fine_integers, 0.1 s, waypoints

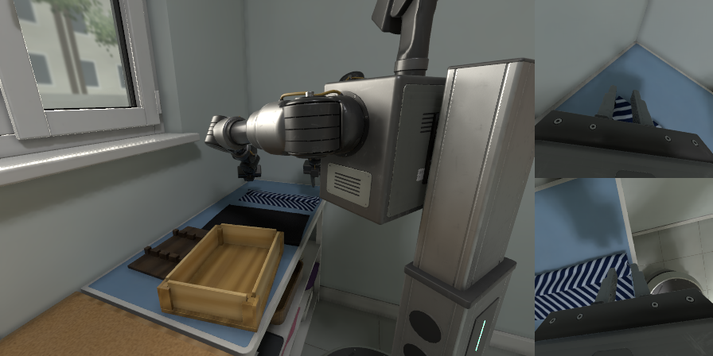R 519 -168 90, 22 -29 -93, -79 -61 0, 26. L 798 48 87, 74 -31 -60, -39 -92 0, 26. Base. Camera -296 565 456, 83 -48 -29, -50 -86 -2
51904,-16771,9012,26350,-12963,4943,2555,79753,4795,8721,26083,-5299,13084,2636,0,0,0

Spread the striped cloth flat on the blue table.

48945,-12613,10235,26479,-13034,4588,2555,77223,8375,10515,26546,-5523,12266,2636,-5,-1,2
